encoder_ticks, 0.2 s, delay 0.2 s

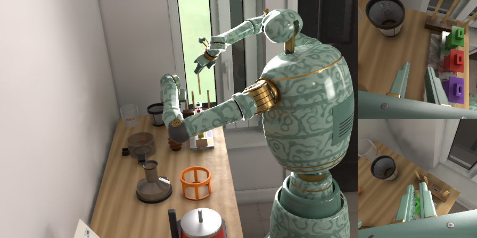R joints 127 9 -102 92 -136 92 59, 610 11 278, 66 -1 -75, 0 -100 1, 9. L joints 75 54 -53 107 -124 81 -26, 589 208 176, 41 -46 -79, -74 -67 0, 27. Torso joints 227. Base. Camera -739 1445 1040, 65 -61 -46, -72 -69 -10
3491,2151,884,3097,500,3089,2725,9,2896,2664,1441,3261,639,2970,1751,27,227,0,0,2048

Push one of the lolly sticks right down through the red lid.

3484,2192,944,3170,551,3008,2616,8,2897,2664,1441,3261,639,2970,1751,27,227,0,0,2048
